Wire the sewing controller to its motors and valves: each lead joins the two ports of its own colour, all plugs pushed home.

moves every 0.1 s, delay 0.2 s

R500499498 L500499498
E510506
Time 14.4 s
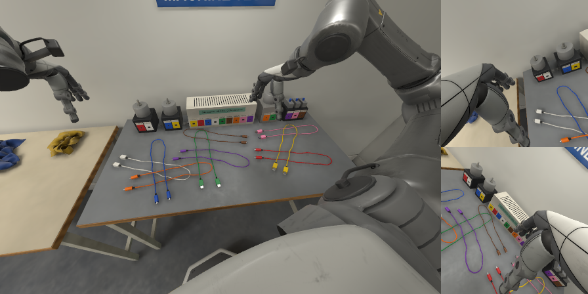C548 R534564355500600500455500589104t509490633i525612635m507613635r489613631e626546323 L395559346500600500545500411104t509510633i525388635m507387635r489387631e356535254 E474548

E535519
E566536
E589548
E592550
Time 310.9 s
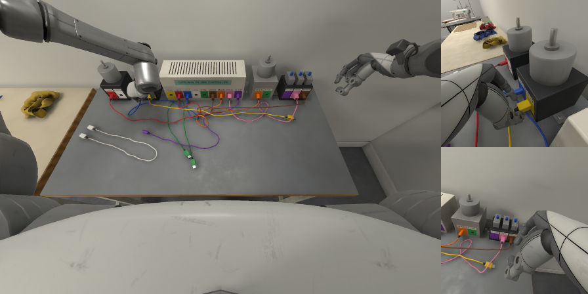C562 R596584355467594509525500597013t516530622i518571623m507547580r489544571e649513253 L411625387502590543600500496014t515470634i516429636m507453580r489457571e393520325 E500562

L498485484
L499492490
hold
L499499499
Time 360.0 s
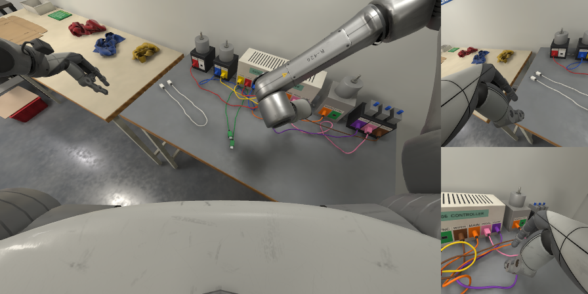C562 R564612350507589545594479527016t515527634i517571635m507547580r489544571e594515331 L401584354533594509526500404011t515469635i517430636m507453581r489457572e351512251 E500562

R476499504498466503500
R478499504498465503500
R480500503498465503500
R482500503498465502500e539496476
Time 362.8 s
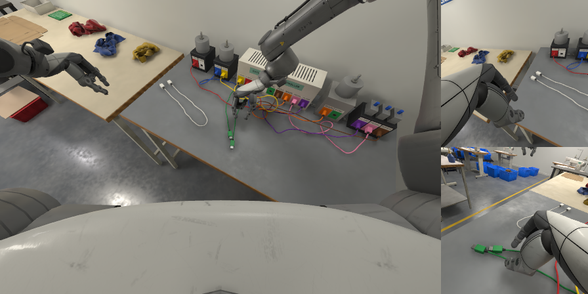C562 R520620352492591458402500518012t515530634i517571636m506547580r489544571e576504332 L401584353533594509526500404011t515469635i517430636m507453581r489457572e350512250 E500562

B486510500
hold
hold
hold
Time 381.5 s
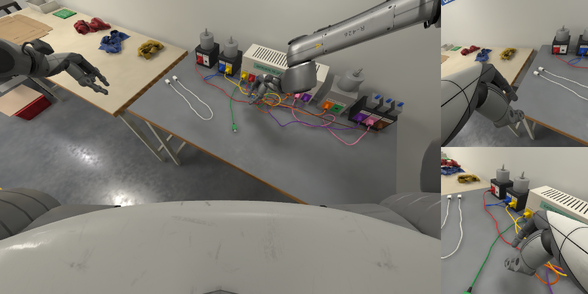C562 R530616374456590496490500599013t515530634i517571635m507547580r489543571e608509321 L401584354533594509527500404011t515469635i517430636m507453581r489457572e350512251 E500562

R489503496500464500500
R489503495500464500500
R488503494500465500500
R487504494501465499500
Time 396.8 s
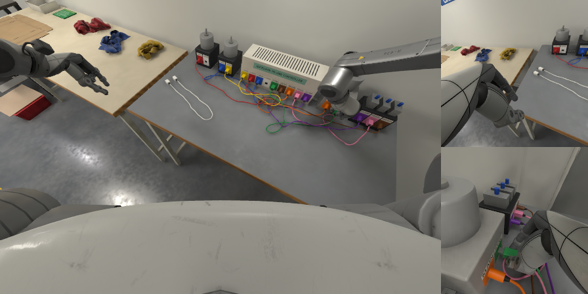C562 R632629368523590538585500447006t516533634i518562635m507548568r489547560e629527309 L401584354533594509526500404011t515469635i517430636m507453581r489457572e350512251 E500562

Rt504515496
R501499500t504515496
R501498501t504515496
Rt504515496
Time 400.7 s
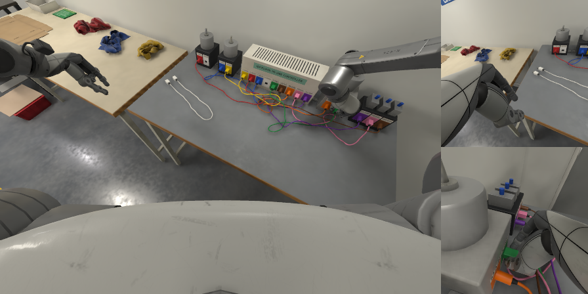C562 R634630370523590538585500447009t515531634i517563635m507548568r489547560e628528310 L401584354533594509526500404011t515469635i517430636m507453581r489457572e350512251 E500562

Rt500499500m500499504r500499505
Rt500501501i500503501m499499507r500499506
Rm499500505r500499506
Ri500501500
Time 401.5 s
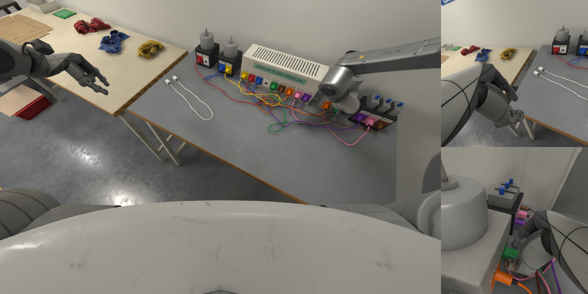C562 R634630370523590538585500447013t515529634i517571635m507547577r489544571e628528310 L401584354533594509526500404011t515469635i517430636m507453581r489457572e350512251 E500562

R496492492m500500502
R493488488
R491483484
R489480482
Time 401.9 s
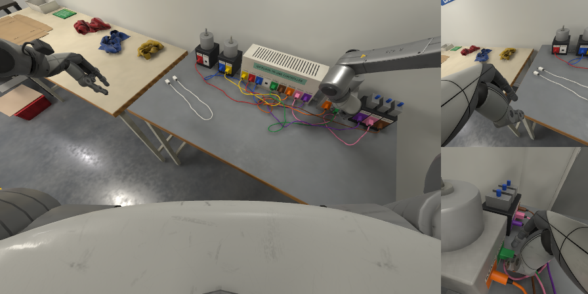C562 R633628368523590538585500447013t515530634i517571635m507547579r489543571e629526308 L401584354533594509526500404011t515469635i517430636m507453581r489457572e350512251 E500562

R489482482
R491485485
R495491491
hold
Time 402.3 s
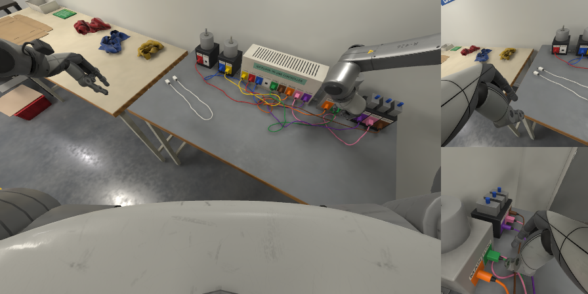C562 R628620361523589538585500447013t515530634i517571635m507547580r489543571e631521304 L401584354533594509526500404011t515469635i517430636m507453581r489457572e350512252 E500562

hold
hold
hold
R492487492 Lt500501500i500499500
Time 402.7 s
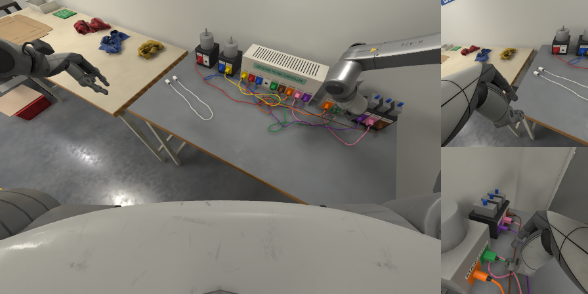C562 R627619360523590538585500447013t515530634i517571635m507547580r489543571e632520303 L401584354533594509526500404011t515469635i517430636m507453581r489457572e350512251 E500562

R483476486500498500500 L499500499500499500500
R478469485499489500500e503480487 L495508502500492500500
R477470488498478501500e507478479 L491516506500484499500
R480473492498471501500e510481473 L491518507500475499500
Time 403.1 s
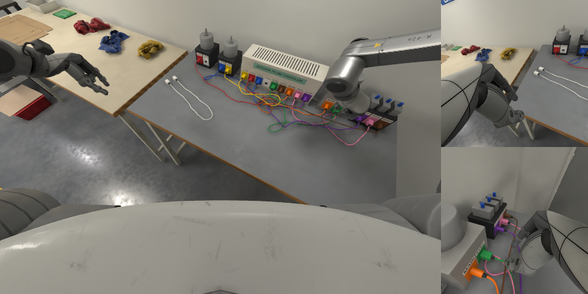C562 R623613356522590539586500450013t515530634i517571635m507547580r489543571e632517301 L401584354533594509528500404012t515469635i517430636m507453581r489457572e350512251 E500562

R483477495498468501500e513485468 L492516506501468499500
R486480497498467501500 L494513506502465500500
R487482498498466500500 L494512506502464500500
R487484500499466500500 L494512506501464500500
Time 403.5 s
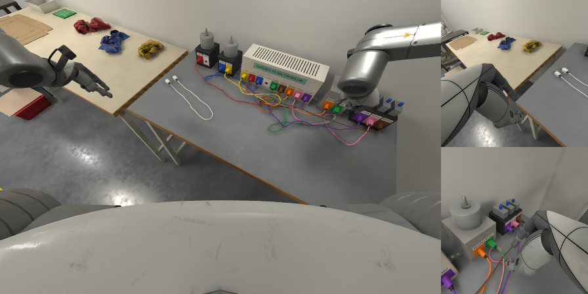C562 R614601354504591541599500490013t515530634i517571635m507547580r489543571e637509290 L397592357529593522561499421012t515470635i517429636m507453581r489457572e352510259 E500562

R487484501499467500500 L494513505501465500500
R488485501499467500500 L495513505501465501500e524495554
R488485502499466500500 L495514505501464501500e527498555
R489486502499466500500 L495513506501464501500e527503552
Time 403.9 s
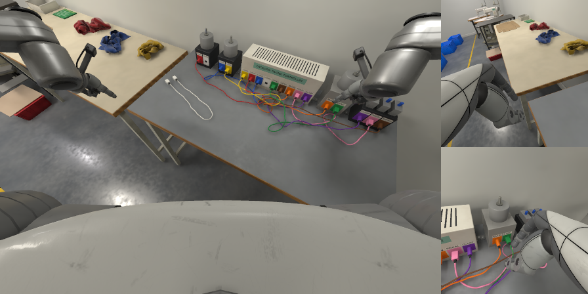C562 R607595354486592536593500537013t515530634i517571635m507547580r489543571e643508274 L393597361516592535592499461012t515470635i517429636m507453581r489457572e357507276 E500562

R489486503499466500500 L495515506501464501500e526508548
R489486503499467500500 L495515506501465501500e526512544
R489486503499468500500 L495516506501465500500e526515540
R489486502500469500500 L494516507501465500500e524519536
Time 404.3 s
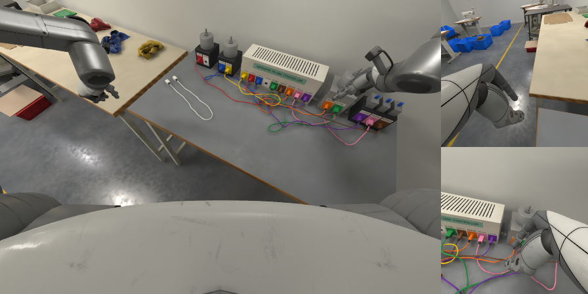C562 R602590355473593523564500577013t515530634i517571635m507547580r489543571e647511259 L390604364496592540599500511012t515470635i517429636m507453581r489457572e367508296 E500562

R490487502500472500500 L494517507501466501500
R494491501501483500500 L494519507501467501500
L494521507501469501500
R499499500500499501500 L493521506501478500500
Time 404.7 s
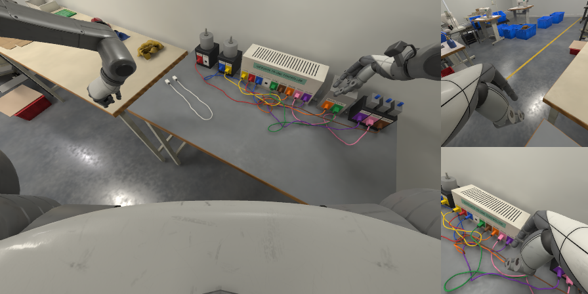C562 R597585355468594509527500596013t515530634i517571635m507547580r489543571e649513253 L387611366476591534582500558012t515470635i517429636m507453581r489457572e376515311 E500562

L494519505501488500500
L495512502
L498504500500499500500
hold
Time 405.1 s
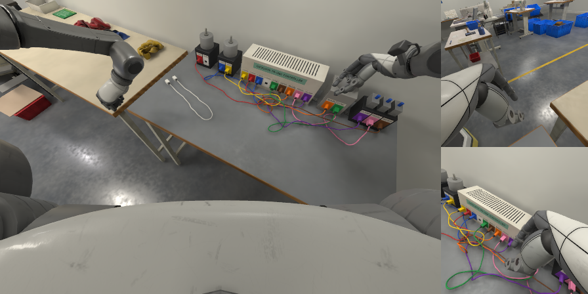C562 R597585355467594508525500597013t515530634i517571635m507547580r489543571e649513253 L384619369467591527562500578012t515470635i517429636m507453581r489457572e381525318 E500562

hold
hold
hold
R499498499
R498498499 L498500499
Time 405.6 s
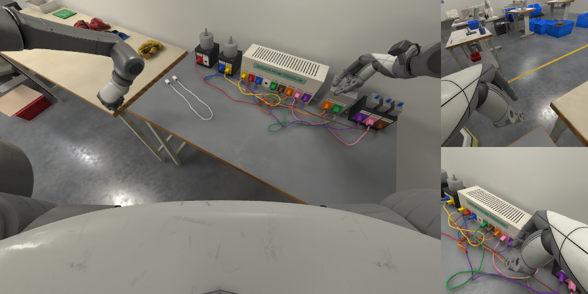C562 R597585355467594508525500597013t515530634i517571635m507547580r489543571e649513253 L384620369467591526562500578012t515470635i517429636m507453581r489457572e382526319 E500562

hold
hold
L499499499
hold
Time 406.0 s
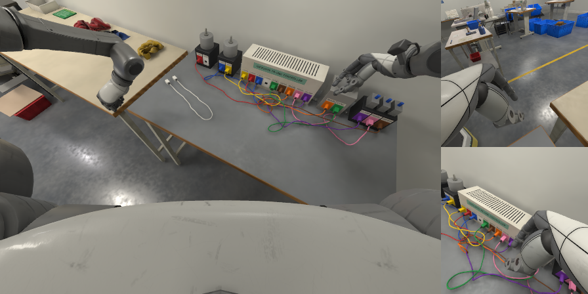C562 R597584355467594508525500597013t515530634i517571635m507547580r489543571e649513253 L384620369467591526562500578012t515470635i517429636m507453581r489457572e381526318 E500562

B502501496
B509502484
B520503466
B530504450
B537505438
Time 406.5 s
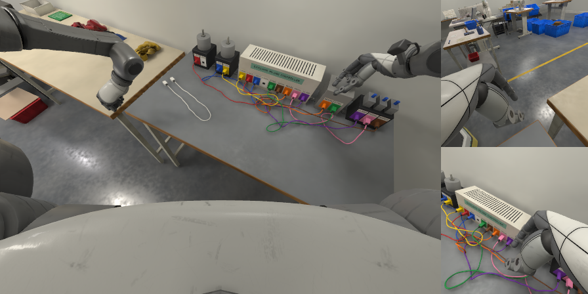C562 R597584356467594509525500597013t515530634i517571635m507547580r489543571e649513255 L384619370467590527562500578012t515470635i517429636m507453581r489457572e381526317 E500562

B540506433
B539506433
B535505439
B528504450
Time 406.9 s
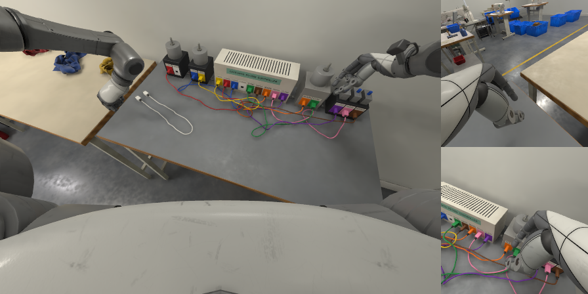C562 R597585355467594508525501597013t515530634i517571635m507547580r489543571e648513255 L384620369467591526562500578012t515470635i517429636m507453581r489457572e380526313 E500562

B520503466
B509502484
hold
hold
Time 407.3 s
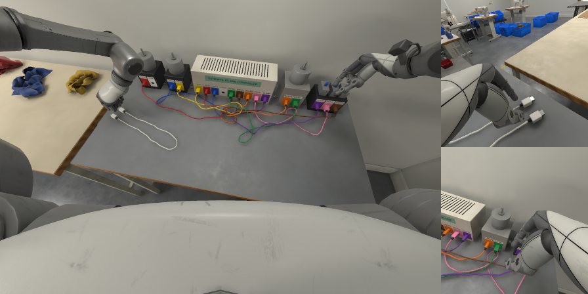C562 R597585355467594508525500597013t515530634i517571635m507547580r489543571e648513252 L383620368467591526562500578012t515470635i517429636m507453581r489457572e380526316 E500562

hold
hold
hold
hold
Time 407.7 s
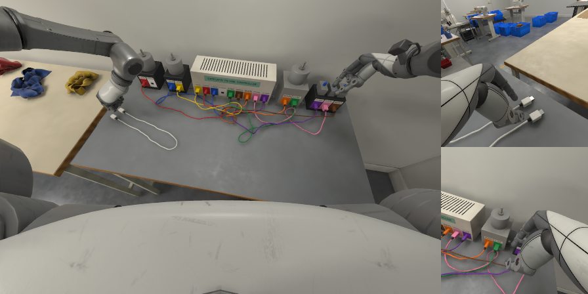C562 R597584355467594509525500597013t515530634i517571635m507547580r489543571e649513253 L384619369467591527562500578012t515470635i517429636m507453581r489457572e381526319 E500562

hold
hold
L492509505500495500500
L486521513500490500500
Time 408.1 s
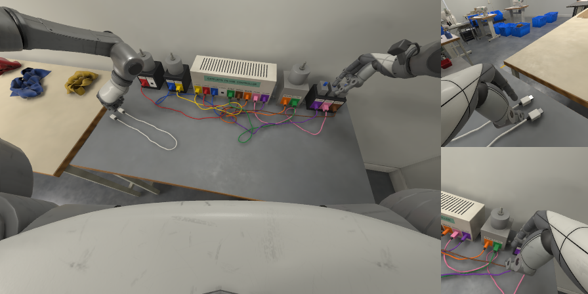C562 R597584355467594508525500597013t515530634i517571635m507547580r489543571e649513253 L384620369467591526562500578012t515470635i517429636m507453581r489457572e381526318 E500562

L485529514500489500500
L488529511501492500500
L492526506501496500500
L496522502
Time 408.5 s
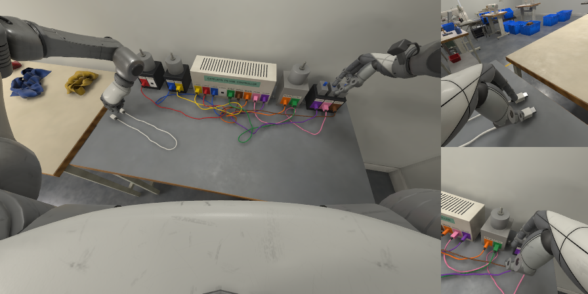C562 R597585355467594508525500597013t515530634i517571635m507547580r489543571e649513253 L379629373464591521552501585012t515470635i517429636m507453581r489457572e384534322 E500562

L498517500
L499513500
hold
L499506498t500502500
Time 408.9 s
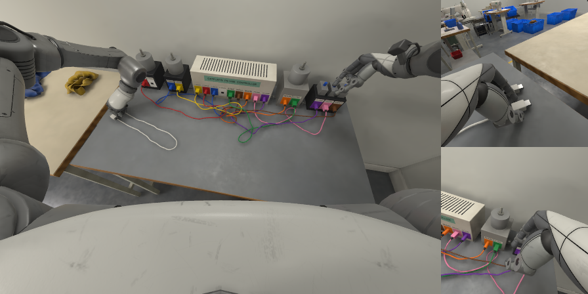C562 R597584355467594509525500597013t515530634i517571635m507547580r489543571e649513253 L377637375463590521550500587011t515469634i517429636m507453581r489457572e387542324 E500562

hold
R498499500
Lt500500501i500502500
Lt500497501i500505500
hold
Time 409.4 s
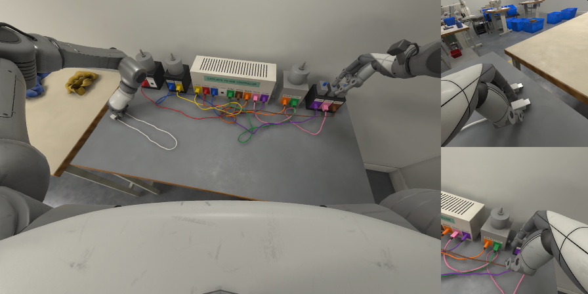C562 R596585356467594509525500597013t515530634i517571635m507547580r489543571e648513254 L377637376463590522550499587011t515468634i517430635m507453581r489457572e387542325 E500562

Lt501496500i500506500
Lt501495500i501505500
Lt500496499i500504499r500500499
Lt501487496i502512496m500500497r500500497
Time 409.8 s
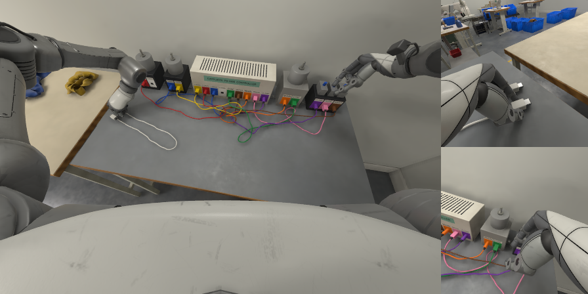C562 R596585356467594508525500597013t515530634i517571635m507547580r489543571e648513254 L377637376463590523550499587007t516466635i517434636m507453581r489457572e386542324 E500562

Lt502479493i503519492
Lt503476491i504521491m500500496r500500497
Lt503476492m500500497r500500497
Lt502476492m500500497r500500497
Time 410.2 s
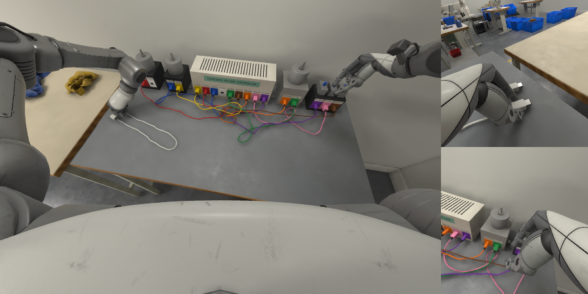C562 R596585355467594508525500597013t515530634i517571635m507547580r489543571e648513254 L377637376463590523550499586005t516466634i517437635m507453578r489457569e386542324 E500562

Lt503476492m500500497r500500497
Lt503476492m500500497r500500497
Lt503476492m500500497r500499497
L498504497t503476492m500500497r500499497
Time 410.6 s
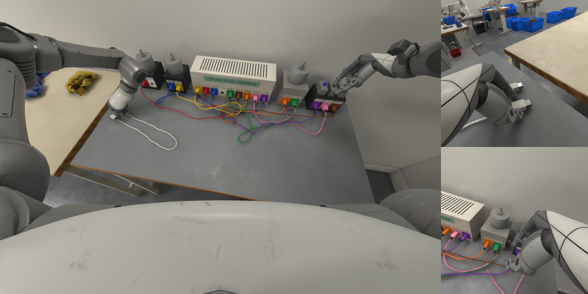C562 R596585355467594508525500597013t515530634i517571635m507547580r489543571e648513254 L377637376463590523550498586004t516466634i518437635m507453574r489457565e386542324 E500562

L498499497t503476492m500500497
L498492497t503476491m500500497r500499498
L498480498t503476491m500499497
L500470498t502483495i501514495r500499498
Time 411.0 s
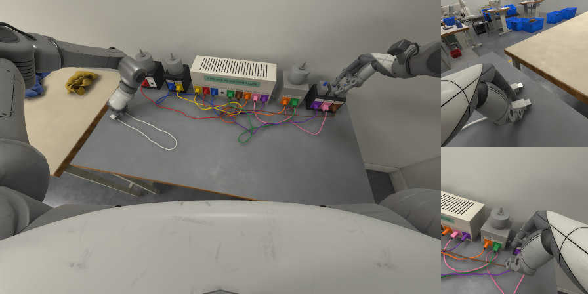C562 R597585355467594508525500597013t515530634i517571635m507547580r489543571e649513253 L377637375463590522550499586004t516465634i518437635m507453571r489456562e387542324 E500562

L500466498t501489497i500509497m500499498r500499499
L500469498r500498499
L499481500
L499493500
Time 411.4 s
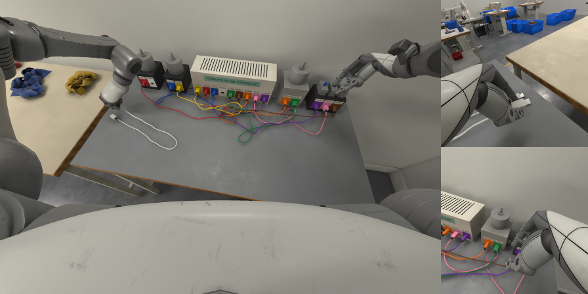C562 R597584355467594508525500597013t515530634i517571635m507547580r489543571e649513253 L377625375463590522551500586005t516465634i517436635m507452568r489454560e384535322 E500562

hold
hold
hold
hold
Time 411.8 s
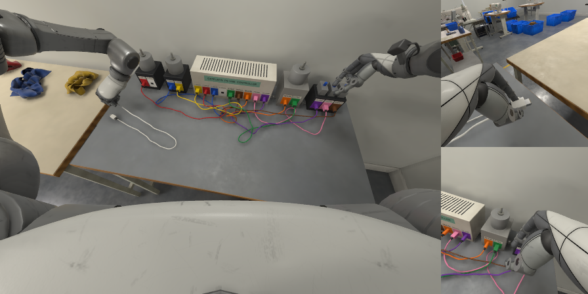C562 R597585355467594508525500597013t515530634i517571635m507547580r489543571e649513253 L377622375463591521550500586005t516465634i517436635m507452567r489453560e384532321 E500562

hold
L500500499
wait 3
L508490504500509500500
L516482509500519500500
L523481513500526500500t502488497i502511497
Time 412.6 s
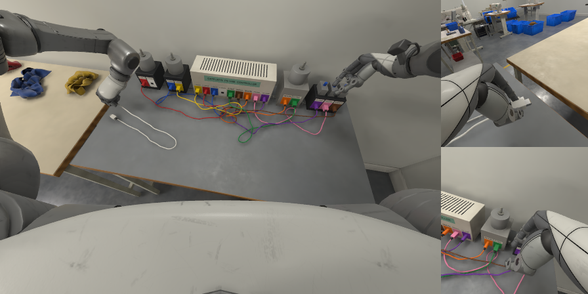C562 R597584355467594508525500597013t515530634i517571635m507547580r489543571e649513253 L377622375463590521550500586005t516465634i517436635m507452567r489453560e384532321 E500562

L525487514500529500500t502486496i502513496
L525492515500531500500t502483495i503515495
L524495515500532500500t502482494i503518493e505485500
L523498516500532500500t502480493i503520492
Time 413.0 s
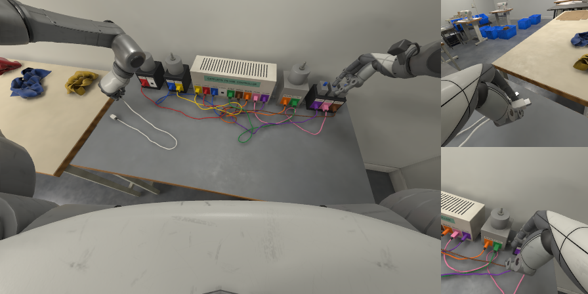C562 R597584355467594508525500597013t515530634i517571635m507547580r489543571e649513253 L386616381472591532576500565005t516464634i517435636m507452567r489453560e385525321 E500562

L522500516500532499500t503478492i504522491
L521503518500532499500t503478492i504522491
L519507520501530500500t503478492
L516514522501523500500t503478492
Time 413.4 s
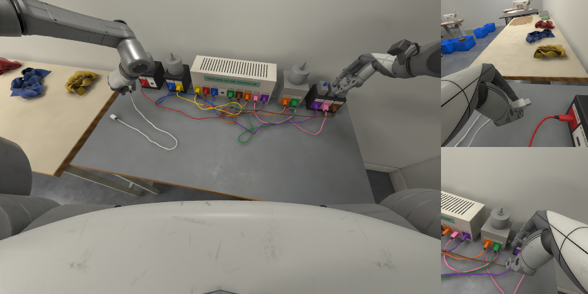C562 R597585355467594508525500597013t515530634i517571635m507547580r489543571e649513253 L397615388490591541597500524004t516464634i518436635m507452567r489453560e385520320 E500562

L513519524500516499500t503478492
L508522522500508499500t503478492
L504522517
L501518512
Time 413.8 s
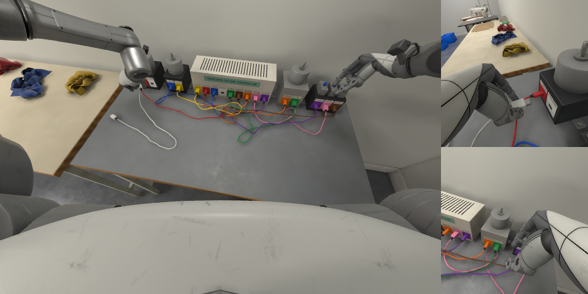C562 R597585355467594508525500597013t515530634i517571635m507547580r489543571e649513253 L405621398504591542599500489004t516464634i518436635m507452567r489453560e387522322 E500562

L500513507
L499506503t503481494i503519493
Lt502488496i501512496
L498500499501500500500t502490497i501510497
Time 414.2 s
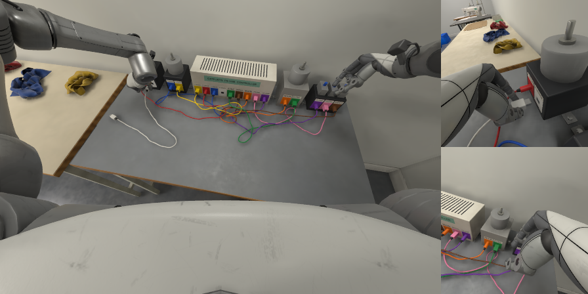C562 R597585355467594508525500597013t515530634i517571635m507547580r489543571e649513253 L406628404506591541599500487004t516464634i517436635m507452567r489453560e390529325 E500562

hold
hold
hold
hold
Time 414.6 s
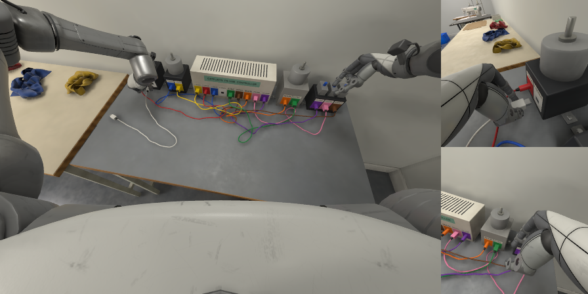C562 R597585355467594508525500597013t515530634i517571635m507547580r489543571e649513253 L406629404506591542599500487005t516464634i517435636m507452567r489453560e390529325 E500562

hold
L499498499
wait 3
L501500504497500501500
L503501507495500501500
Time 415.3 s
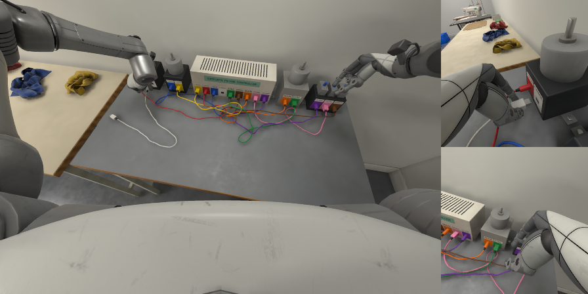C562 R597585355467594508525500597013t515530634i517571635m507547580r489543571e649513253 L406629404506590542599500487005t516464634i517435636m507452567r489453560e390529325 E500562

L503501507
L501500504
L500498502
L500498501
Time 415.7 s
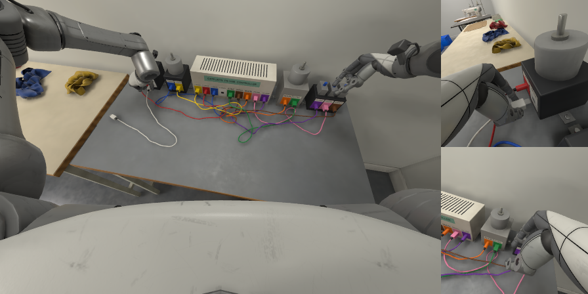C562 R597585355467594508525500597013t515530634i517571635m507547580r489543571e649513253 L406630407505592538599500487005t516464634i517435636m507452567r489453560e393531327 E500562

L500498501500500500500
L500499501
L499501501
L497503500
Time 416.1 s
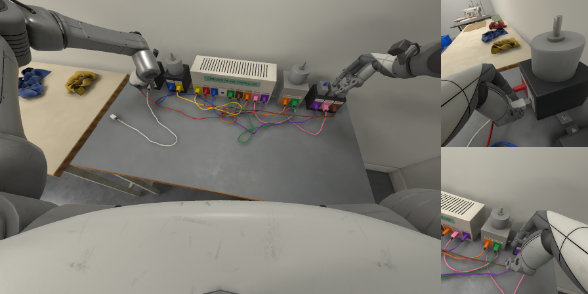C562 R597585355467594508525500597013t515530634i517571635m507547580r489543571e649513253 L407629408505592538599500487005t516464634i517435636m507452567r489453560e394531328 E500562

L498502500
hold
L500499501
L500498501t502488497i502513496
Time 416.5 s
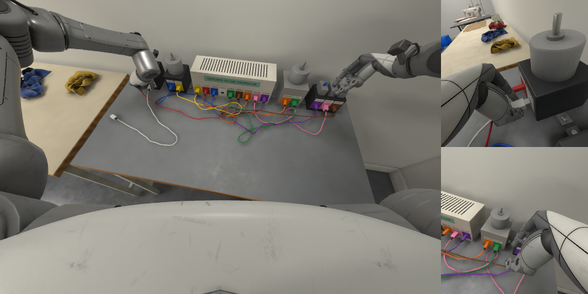C562 R597585355467594508525500597013t515530634i517571635m507547580r489543571e649513253 L406630408505592538599500487005t516464634i517435636m507452567r489453560e394532328 E500562

Lt502489497i502512496
Lt502487496i502514495
Lt502484495i502516494
Lt503481494i503518493
